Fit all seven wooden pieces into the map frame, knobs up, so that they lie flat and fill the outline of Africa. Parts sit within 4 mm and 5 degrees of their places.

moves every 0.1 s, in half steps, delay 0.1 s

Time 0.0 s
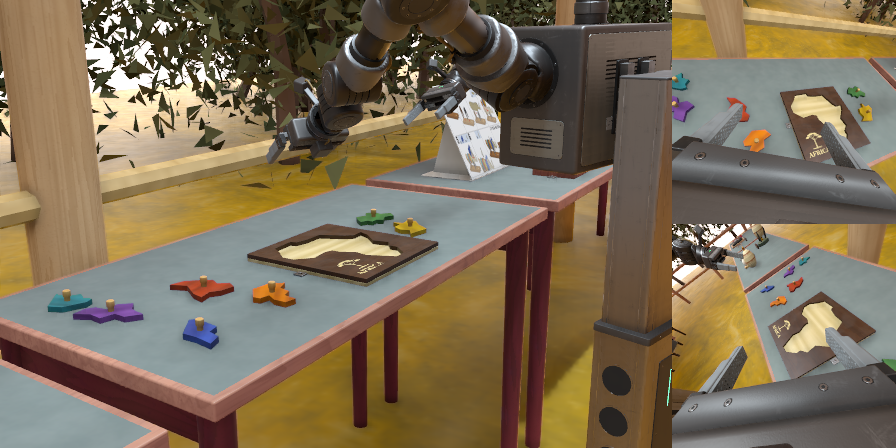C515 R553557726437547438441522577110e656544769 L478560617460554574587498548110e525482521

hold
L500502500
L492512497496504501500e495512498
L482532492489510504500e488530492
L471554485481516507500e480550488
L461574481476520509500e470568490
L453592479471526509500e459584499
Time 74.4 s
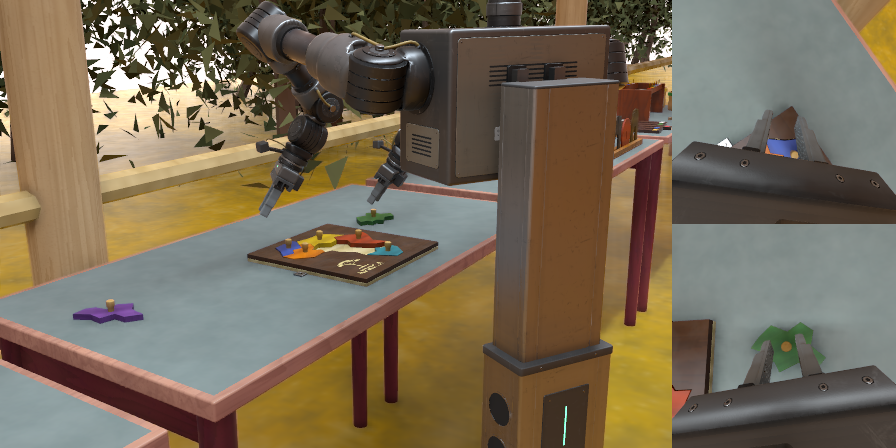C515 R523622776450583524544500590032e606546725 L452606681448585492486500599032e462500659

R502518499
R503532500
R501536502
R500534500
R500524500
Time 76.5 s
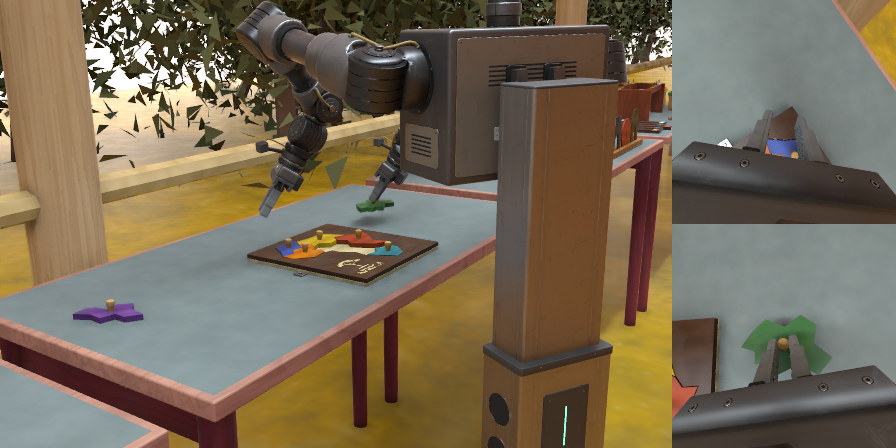C515 R524619772451583525546500589016e611544726 L452606681448585492486500599032e462500659

R504480398500516500500
R500496393500516500500
R496500391500518500500
R491502391497518500500
R485500393497518500500
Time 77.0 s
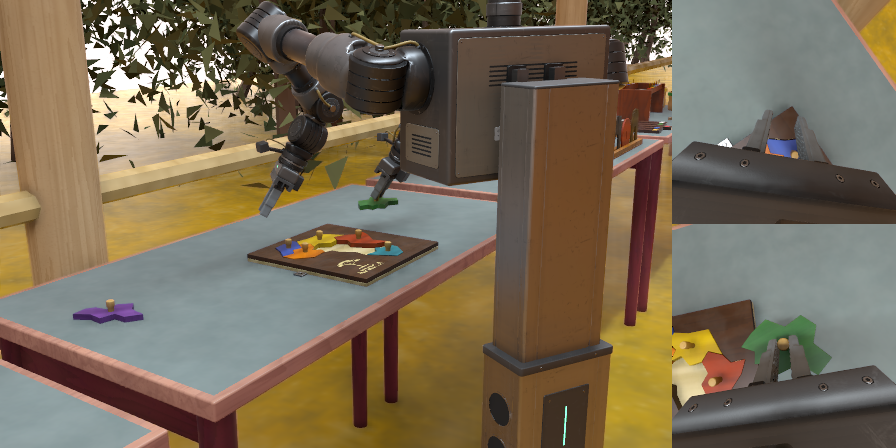C515 R525613749454583532556499583016e617546728 L452606680448585492486500599032e462500659

R477502393499518498500
R467502393500518500500
R455500401500518500500e394486466
R444500406500518500500e375454458
R435500417500518497500e367438447
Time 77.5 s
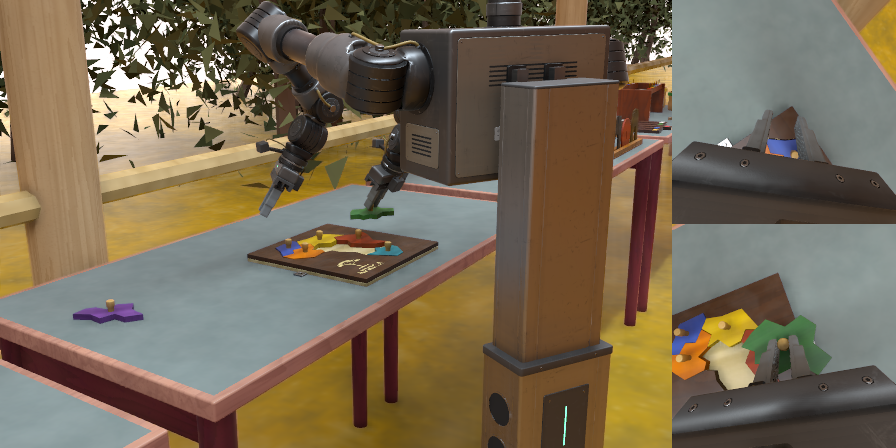C515 R518613720460583538570501572016e600548722 L453606681448585492486500599032e462500659

R428504421499518498500e373452432
R425514427500514500500e392482427
R432526436500510500500
R453538456
R475546474
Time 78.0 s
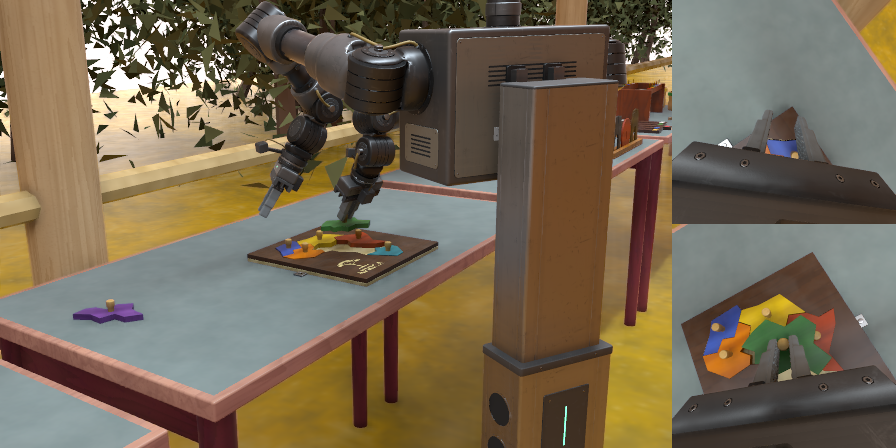C515 R500616701466583544579499562016e571540705 L452606680448585492486500599032e462500659

R490540490
R498530497
R500516500
hold
hold
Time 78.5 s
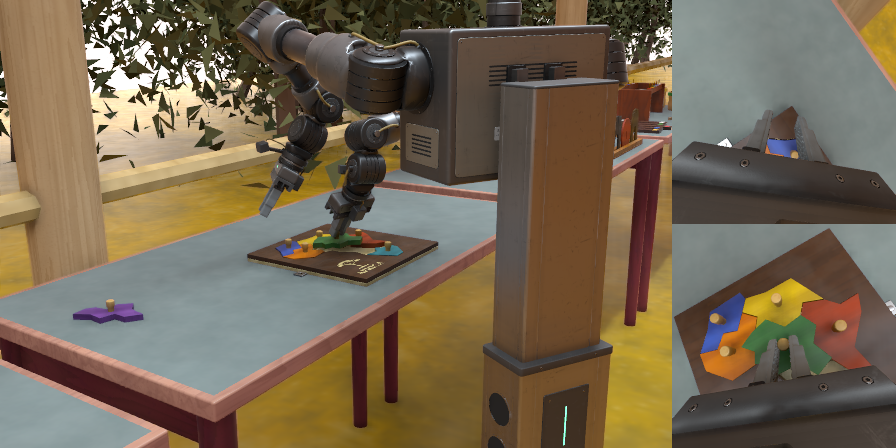C515 R497625698466583544579500561016e568546700 L452606681448585492486500599032e462500659

hold
hold
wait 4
R499502498500502500500
R499504498
R500508500
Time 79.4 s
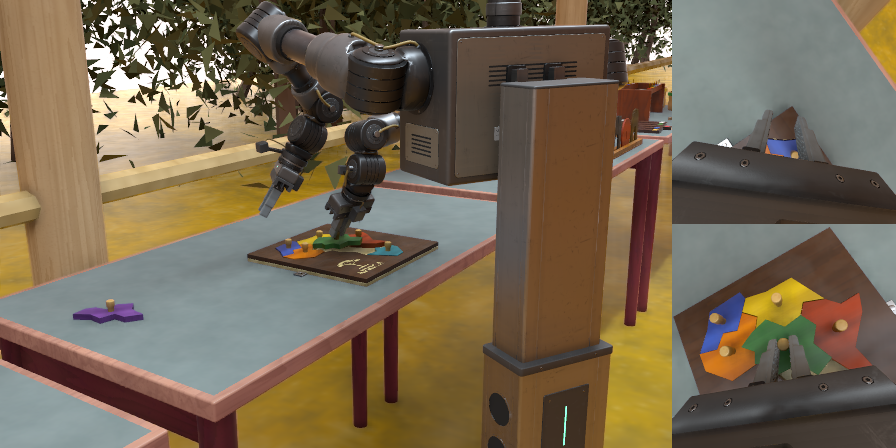C515 R496625697467583544579500561016e567546700 L452606680448585492486500599032e462500659

R500510500
R502510499
R502510499
R500508500
R500508500
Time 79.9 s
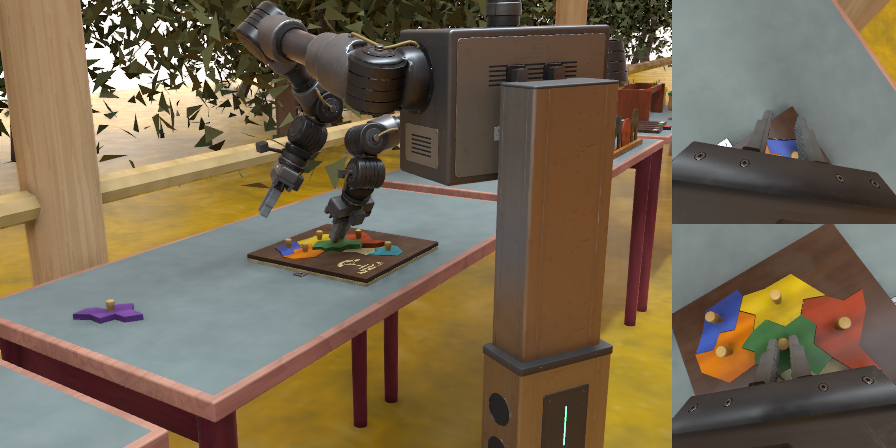C515 R496627697467583544579500561016e567547699 L452606680448585492486500599032e462500659

R502506499
R502506499
hold
hold
R500502500500500500517 L489504489
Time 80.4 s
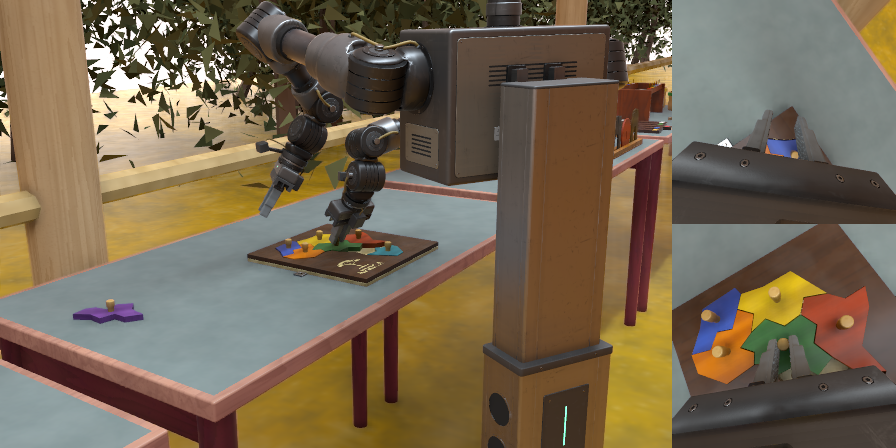C515 R496629697466583544579500561016e568548699 L452606680448585492486500599032e462500659

L475508474
R500500500 L456514453
R500496500 L441518437e435516449
R499486498 L429520426e421522432
R500474500 L423520418e416526419
